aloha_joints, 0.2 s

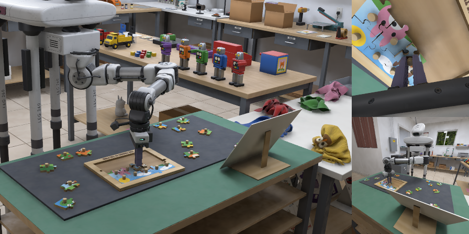R joints -33 96 90 104 84 88 56, 712 -161 45, 0 0 -100, -80 59 0, 10. Torso joints 618. Base. Camera 1732 -1289 750, -57 75 -33, 78 62 5
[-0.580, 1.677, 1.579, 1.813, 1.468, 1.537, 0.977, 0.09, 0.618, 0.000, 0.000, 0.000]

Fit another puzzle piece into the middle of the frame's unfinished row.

[-0.582, 1.672, 1.587, 1.814, 1.476, 1.531, 0.977, 0.00, 0.618, 0.000, 0.000, 0.000]
